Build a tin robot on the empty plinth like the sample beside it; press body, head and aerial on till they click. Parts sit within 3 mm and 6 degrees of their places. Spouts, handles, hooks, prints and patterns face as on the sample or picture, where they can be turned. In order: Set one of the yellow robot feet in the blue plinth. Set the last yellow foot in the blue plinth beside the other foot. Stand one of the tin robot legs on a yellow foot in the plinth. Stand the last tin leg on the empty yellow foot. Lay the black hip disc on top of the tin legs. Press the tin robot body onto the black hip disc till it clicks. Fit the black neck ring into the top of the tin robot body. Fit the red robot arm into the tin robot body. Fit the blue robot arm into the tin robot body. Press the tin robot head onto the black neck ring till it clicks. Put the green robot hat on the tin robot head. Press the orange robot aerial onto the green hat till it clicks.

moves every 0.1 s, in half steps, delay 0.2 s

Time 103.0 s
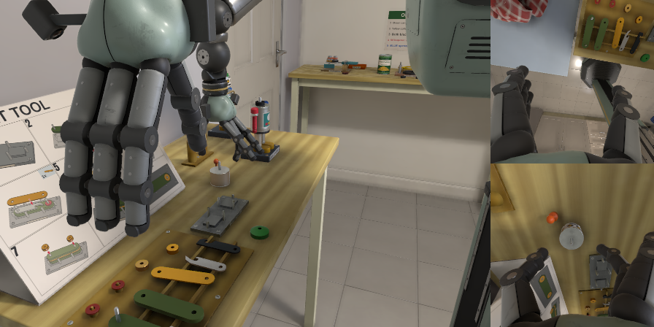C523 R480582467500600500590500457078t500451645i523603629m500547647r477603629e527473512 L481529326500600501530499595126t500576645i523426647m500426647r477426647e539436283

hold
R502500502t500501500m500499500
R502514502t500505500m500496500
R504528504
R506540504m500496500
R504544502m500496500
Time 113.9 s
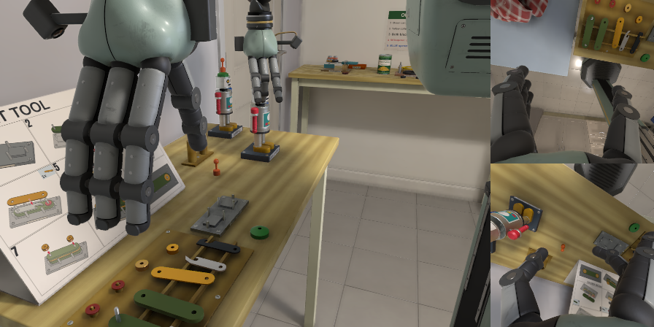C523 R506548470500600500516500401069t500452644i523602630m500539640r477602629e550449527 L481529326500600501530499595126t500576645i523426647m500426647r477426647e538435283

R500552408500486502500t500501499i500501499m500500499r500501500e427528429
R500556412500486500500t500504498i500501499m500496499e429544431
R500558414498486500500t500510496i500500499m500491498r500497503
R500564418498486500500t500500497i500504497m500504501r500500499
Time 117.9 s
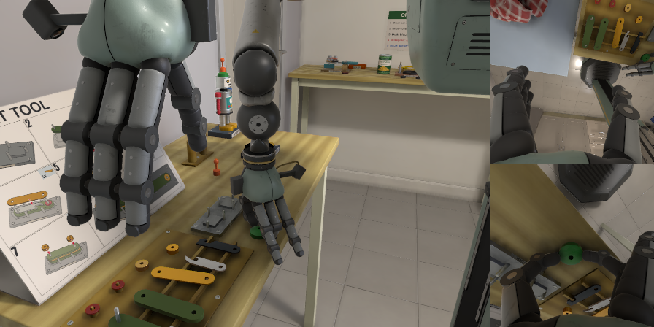C523 R504603408501600500546499411031t500473629i523600631m500522631r477602630e512488469 L481529326500600501530499595126t500576645i523426647m500426647r477426647e538435283

Rr500496503
hold
Ri500503498r500495503
hold
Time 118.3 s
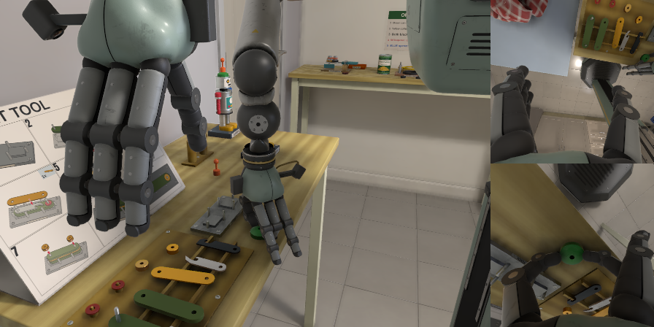C523 R504603408501600500546499411030t500475629i523593637m500523631r477597634e512488469 L481529326500600501530499595126t500576645i523426647m500426647r477426647e538435283

R504498502r500495503
R504494502
R502482502
R502468506t500505497i500499501m500492497r500498502
R502448524t500506497i500498501m500491497r500497502
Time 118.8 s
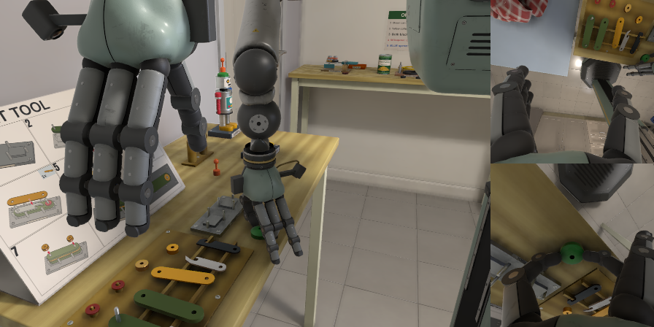C523 R504602409501600500546499411030t500475629i523596635m500522631r477591637e512487469 L481530326500600501530499595126t500576645i523426647m500426647r477426647e538435283

R503430544i500497502m500490496r500495503
R504424564t500507497i500497502m500489496r500494504e512434559
R504428581i500494504m500488495r500494504e521436576
R506434589t500508496i500493504r500494503e528444582
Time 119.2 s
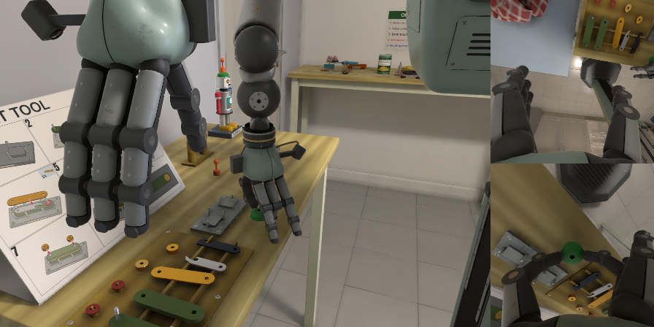C523 R504592413500600499546499411030t500475629i523594637m500523631r477588639e512480476 L481529325500600501530499595126t500576645i523426647m500426647r477426647e538435283

R506438593
R504440592i500494503r500497501
R505442595502500500500i500493503r500497501
R505444595i500493504
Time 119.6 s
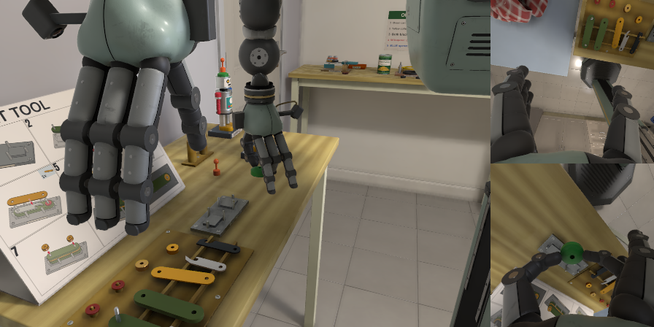C523 R505577432500600499546499411029t500475629i523587641m500523631r477581643e519466494 L481529326500600501530499595126t500576645i523426647m500426647r477426647e538435283

R505446599
R507448597e567462573
R507450601e574464567
R505452601e576472563
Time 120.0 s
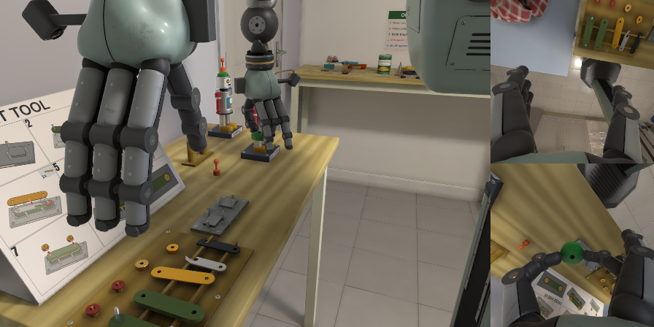C523 R506564453500600500546500411029t500475629i523580644m500523631r477579644e532457513 L481529326500600501530499595126t500576645i523426647m500426647r477426647e538435282

R505456601e576482559
R505458603e575488551
R505464605e573492545
R505466605e569496539
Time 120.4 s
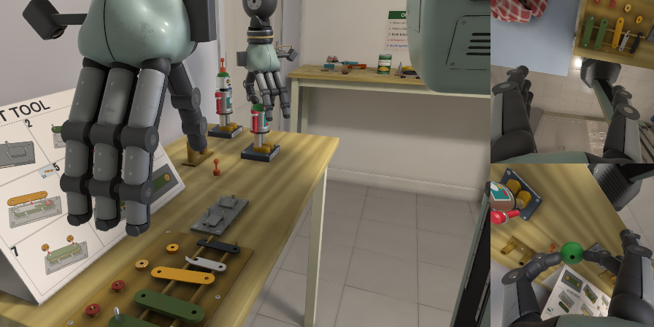C523 R507554475500600500546500411029t500475629i523579645m500523631r477579644e549451528 L481529326500600501530499595126t500576645i523426647m500426647r477426647e538435282

R505468605e564500534
R505472599e554502526
R506476587e545502519
R505484573
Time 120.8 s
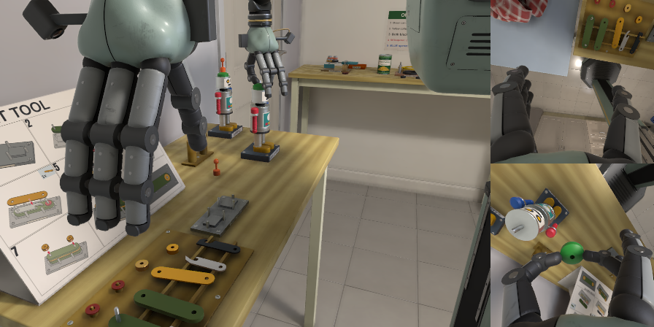C523 R508546498500600500546500411029t500475629i523579645m500523631r477579644e566450537 L481529326500600501530499595126t500576645i523426647m500426647r477426647e538435282

R504492556
R504502534
R501508516
R502506506
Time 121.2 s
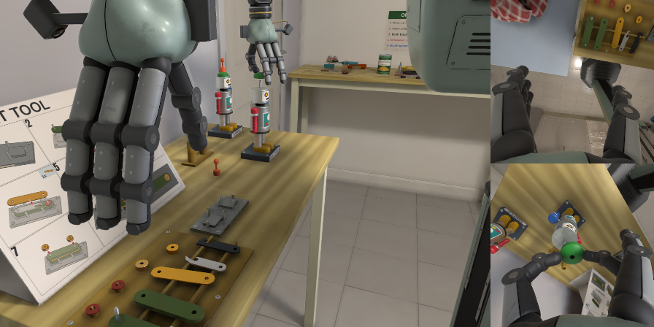C523 R509543514500600500546500411029t500475629i523579645m500523631r477579644e575452541 L481529326500600501530499595126t500576645i523426647m500426647r477426647e538435282

hold
hold
hold
hold
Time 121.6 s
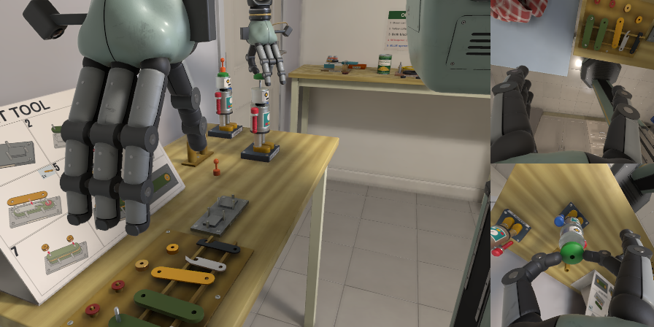C523 R509544517500600500546500411029t500475629i523579645m500523631r477579644e575453541 L481529326500600501530499595126t500576645i523426647m500426647r477426647e538435282

hold
hold
R502498498
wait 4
Rm500489496r500499501
hold
hold
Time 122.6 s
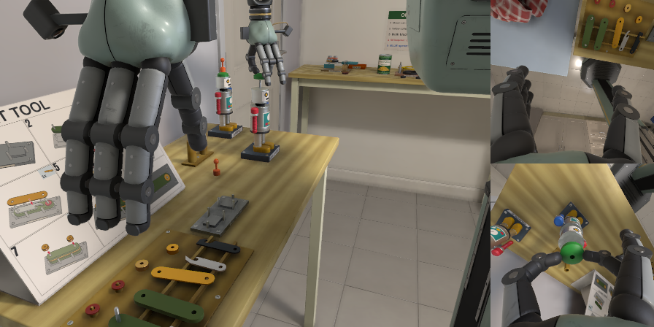C523 R509544517500600500546500411029t500475629i523579645m500523631r477579644e575452541 L481529326500600501530499595126t500576645i523426647m500426647r477426647e538435282

R502500500
R500502500498500498500
R500504502
R500506502500500498500
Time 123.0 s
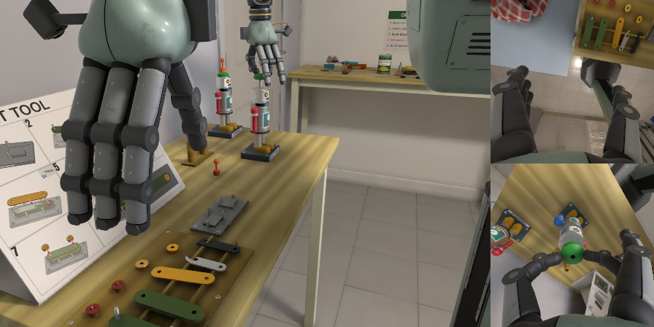C523 R508544517500600500546500411029t500476629i523579645m500523632r477578645e575452541 L481529326500600501530499595126t500576645i523426647m500426647r477426647e538435282

R502506502
R502508500
R502510500
R502510500
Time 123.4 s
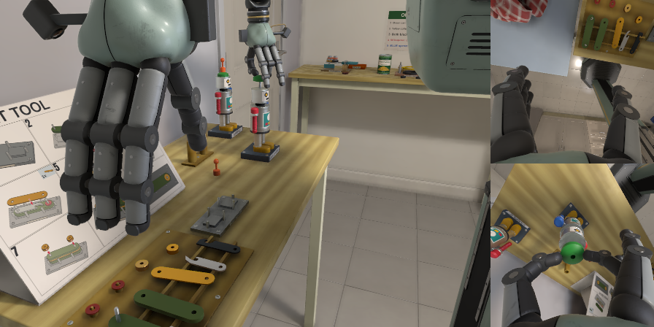C523 R508546517502600500546499411029t500476629i523579645m500523632r477578645e574453541 L481529326500600501530499595126t500576645i523426647m500426647r477426647e538435282

R502508500
R502510500
R502510500
R502510500
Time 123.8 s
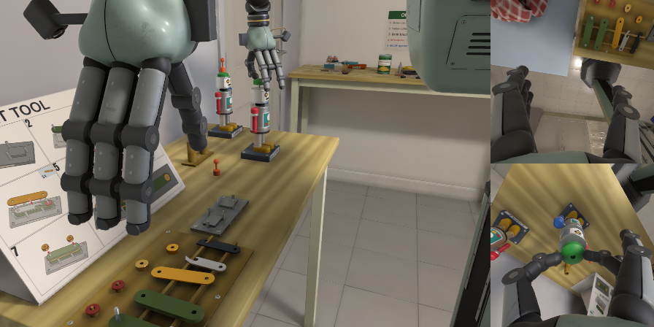C523 R508548517502600500546499411029t500476629i523579645m500523632r477578645e573454541 L481529326500600501530499595126t500576645i523426647m500426647r477426647e538435282

R502510500
R502510500
R502508500
R502498500
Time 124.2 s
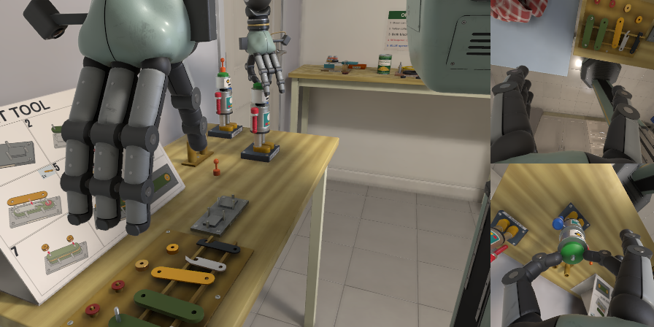C523 R508551517502600500546499411029t500476629i523579645m500523632r477578645e572455541 L481529326500600501530499595126t500576645i523426647m500426647r477426647e538435282

hold
hold
hold
hold
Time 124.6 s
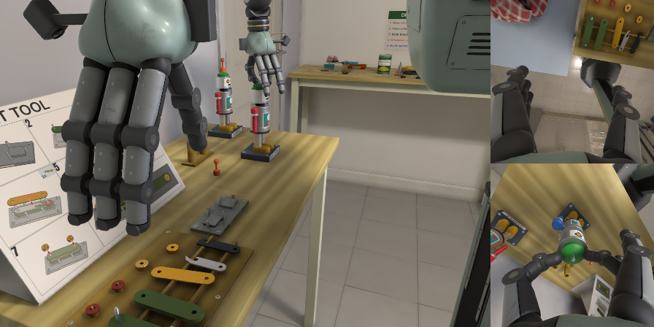C523 R508551517502600500546499411029t500476629i523579645m500523632r477578645e572455542 L481529326500600501530499595126t500576645i523426647m500426647r477426647e538435282

hold
R502498500t500506496m500489495
Rt500503498m500495498
Rt500499500m500500501
Rm500501500
hold
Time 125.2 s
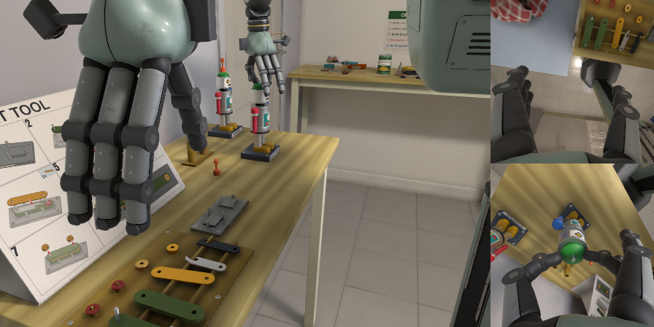C523 R508551517502600500546499411029t500476629i523579645m500523632r477578645e572455542 L481529326500600501530499595126t500576645i523426647m500426647r477426647e538435282

R502498500t500498500m500502499
R502488500t500495500i500511494m500504499r500511494
R502478500t500492501i500517490m500507499r500514492
R502468498t500490504i500517489m500509502r500514492
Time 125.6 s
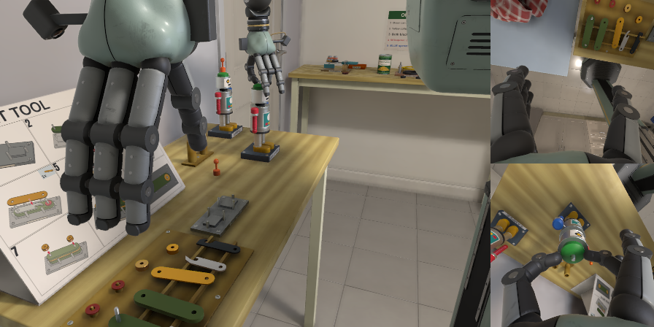C523 R508551517502600500546499411031t500476629i523579645m500524632r477578645e572455542 L481529326500600501530499595126t500576645i523426647m500426647r477426647e538435282

R504464498t500489507i500513490m500510506r500513491
R504472500r500511492
R502482500i500506495r500509493
R502492500i500504497r500506495
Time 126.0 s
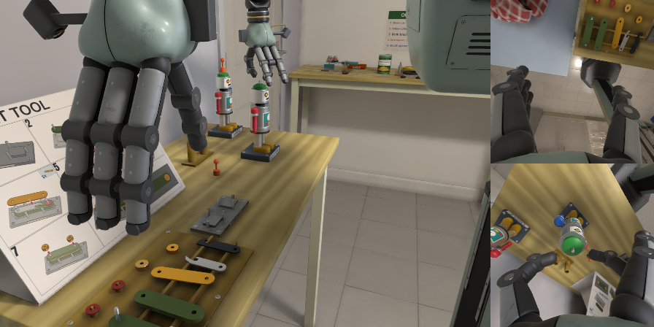C523 R508545517502600500546499411049t500467632i523596635m500533634r477593637e574453541 L481529326500600501530499595126t500576645i523426647m500426647r477426647e538435282

hold
R502498500i500501499
Rr500501499
hold
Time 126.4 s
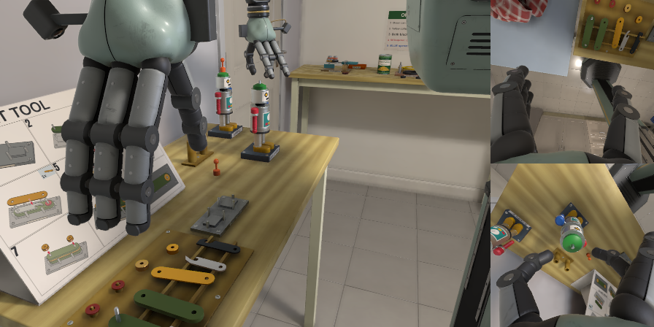C523 R508542517502600500546499411058t500461636i523603629m500537637r477601630e574452541 L481529326500600501530499595126t500576645i523426647m500426647r477426647e538435282

Rt500495504i500502498m500505504
Rt500483509m500516509
Rt500473510m500524510
Rt500471506m500529505
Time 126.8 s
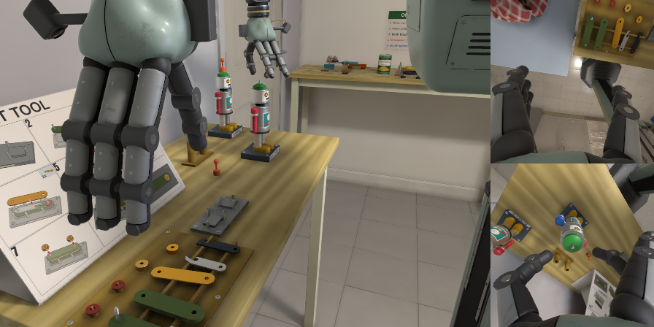C523 R508542517502600500546499411063t500459638i523600631m500540640r477602629e574452541 L481529326500600501530499595126t500576645i523426647m500426647r477426647e538435282

Rm500522501
Rt500490500i500503497
Rt500494499
Rt500496499
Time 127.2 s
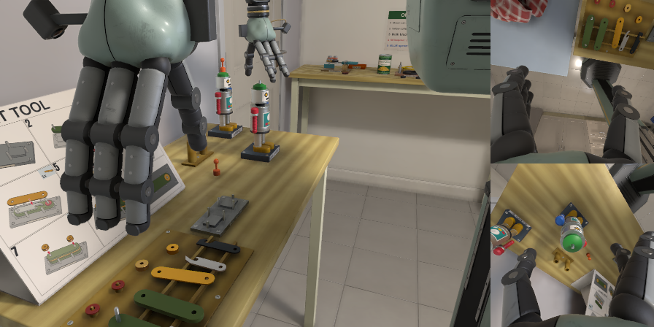C523 R508542517502600500546499411125t500429646i523600631m500572647r477602629e574452541 L481529326500600501530499595126t500576645i523426647m500426647r477426647e538435282

hold
R500500498t500501499i500502498m500498500
R493510489t500505500m500494500
R484522477t500509500m500491500
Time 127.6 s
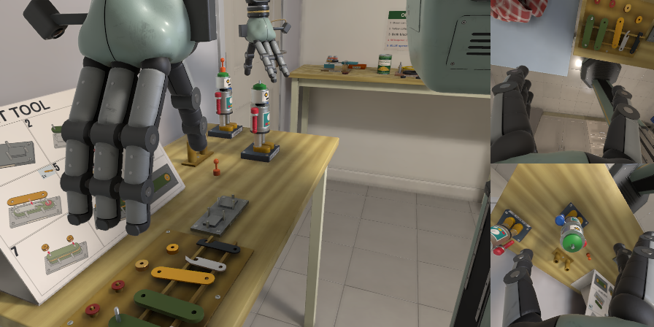C523 R508542517502600500546499411126t500425645i523600631m500574647r477602629e574452541 L481529326500600501530499595126t500576645i523426647m500426647r477426647e538435282

R471538462498500500500t500510500m500490500
R459550449t500510500m500490500
R452558441498500500500t500509500m500490500e422514467
R450560436496500500500t500507500m500489500
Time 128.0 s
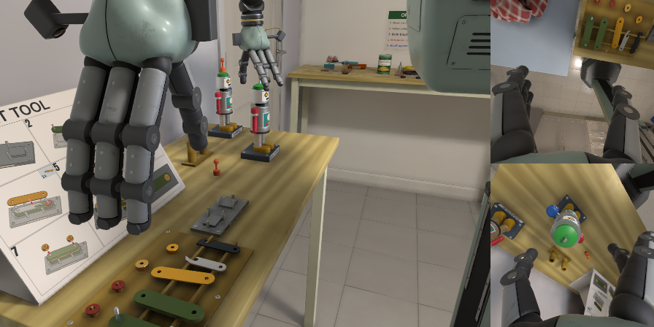C523 R503549511502600499546498411111t500435645i523600632m500564647r477602629e568453539 L481529326500600501530499595126t500576645i523426647m500426647r477426647e538435282

R452560437t500506500m500489500
R450562436496500500500t500506500m500489500
R452562439496500500500t500506500m500489500
R452564439t500507500m500489500
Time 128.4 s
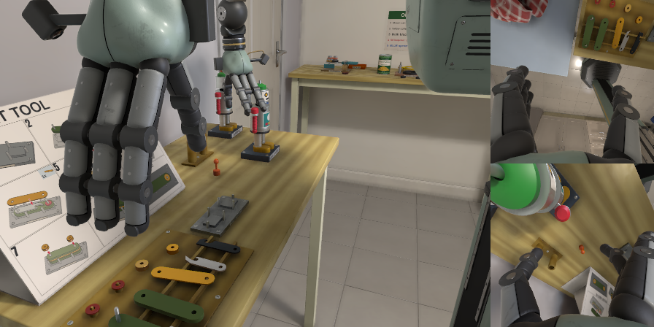C523 R491563497503600497546496411091t500443646i523600632m500551647r477602629e551458532 L481529326500600501530499595126t500576645i523426647m500426647r477426647e538435282

R458562445496500502500t500508500m500489500
R467556458t500509500m500488500e455538461
R478550470t500509499m500489499e466528468
R487542481t500509499m500495499
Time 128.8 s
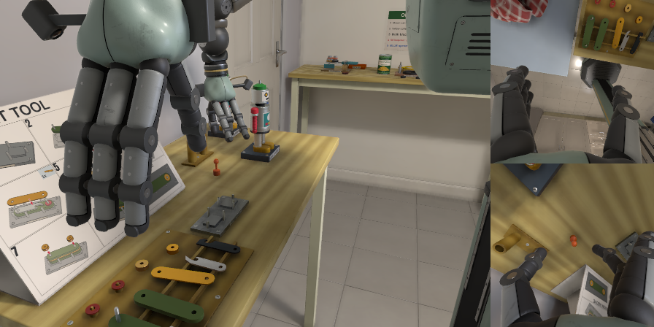C523 R480577484504600494546493412071t500450646i523600632m500538647r477602629e536468522 L481530326500600501530499595126t500576645i523426647m500426647r477426647e538435282

R497530492t500509500m500496500
R500518498t500509500
R502508502t500510500
Rt500501500m500497500
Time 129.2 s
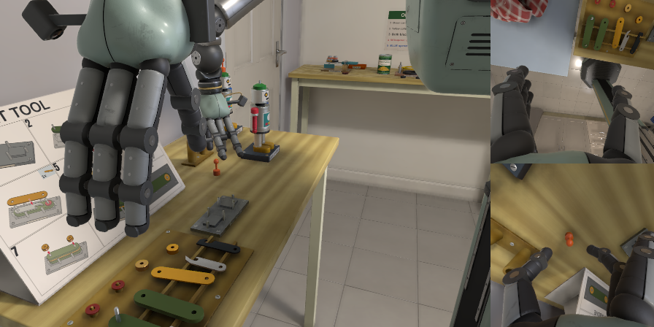C523 R477585480504600494546493412054t500459645i523600632m500530646r477602629e530473516 L481529326500600501530499595126t500576645i523426647m500426647r477426647e538435282

Rt500504499i500502499m500491498r500498502
Rt500502500i500503497m500499500r500501500
Rt500505500m500502500
Rt500503500i500502499m500499500r500500501
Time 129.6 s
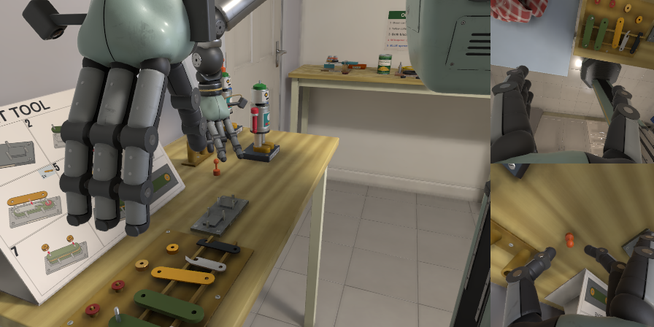C523 R477586480503600494546493412043t500465645i523600632m500525646r477602630e530474516 L481529326500600501530499595126t500576645i523426647m500426647r477426647e538435282

Rt500503500i500501499m500503500r500499500
hold
Rr500501499
Ri500503497r500502498
